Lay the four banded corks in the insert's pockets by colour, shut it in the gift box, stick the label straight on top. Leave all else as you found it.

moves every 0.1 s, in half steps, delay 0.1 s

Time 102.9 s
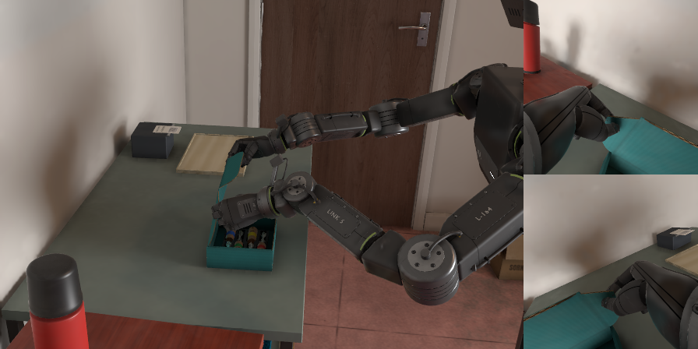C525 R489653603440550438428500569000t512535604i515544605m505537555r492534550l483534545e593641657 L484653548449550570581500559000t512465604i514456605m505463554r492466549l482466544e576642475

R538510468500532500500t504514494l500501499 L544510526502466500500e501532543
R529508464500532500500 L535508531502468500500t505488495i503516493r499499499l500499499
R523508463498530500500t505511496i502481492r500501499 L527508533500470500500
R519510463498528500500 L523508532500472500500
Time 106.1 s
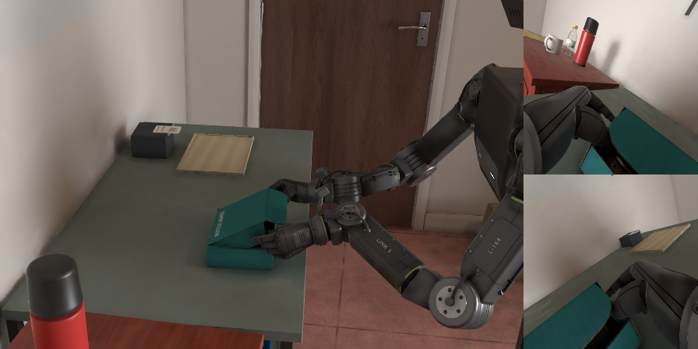C525 R508673596415538462457492590004t514528604i513550605m505538553r492536547l482535543e610666642 L505672553421538549555508583004t513472604i513449605m505462553r491465548l482465543e599671493

Rt499491500m500499504r500499504l500499502 Lt499517500i499483500m500501503l500501503
Rm500498504l501498503 Lt500515500i500484500m500501505r500500502l501501505
Rm500500504r500500502l501499503 Li500490500m500500504r500500502
Lm500500504
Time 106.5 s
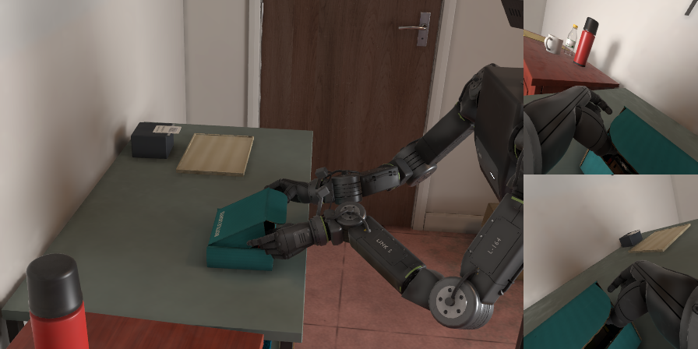C525 R508673596415538462457492590019t513517604i512561606m506536559r492534552l482533547e610666642 L505672553421538549555508583033t512491604i512429605m505464559r491466552l482467548e599671493

Rm500501503r500500502 Lr500500502
Rr500500502l500500501 Lt500501500r500500502l500500501
hold
Rr500500502
hold
R506498501 L505498497
R515498509 L512498488
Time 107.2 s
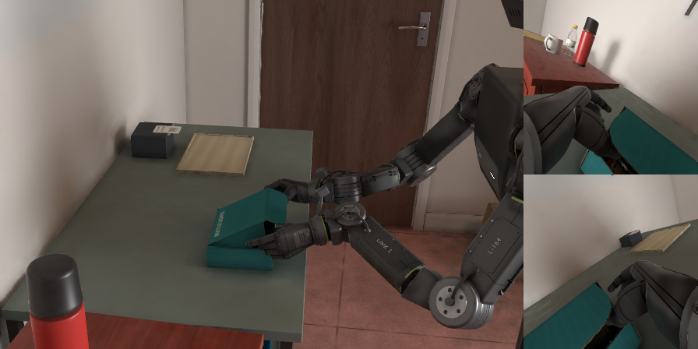C525 R508673596415538462457492590020t513517604i512562606m506537562r492534555l482532550e610666642 L505672553421538549555508583037t513495604i512427605m505463562r491466555l482467550e599671493

R527498521 L523498476
R537496531502498500500 L530498467500502500500
R543494542504494499500 L533498461496506501500
R542480558509482495500 L526498458487514502500
